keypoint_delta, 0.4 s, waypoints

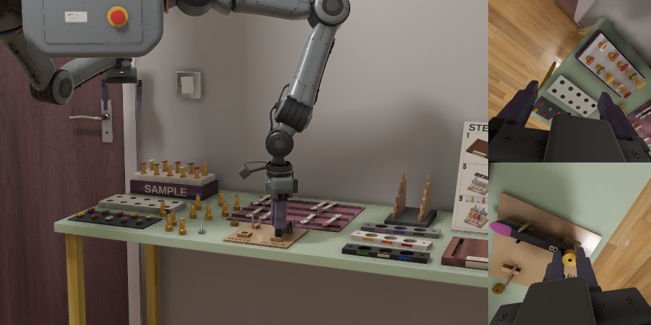R 88 533 1945, 0 100 -1, 21 -1 -98, 22. L -384 299 2482, 0 100 0, 99 0 13, 94. Base. Camera 582, 0 19 98, 100 0 0

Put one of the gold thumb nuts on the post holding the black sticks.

R500501500498500512502500488 L500500500 B500500500
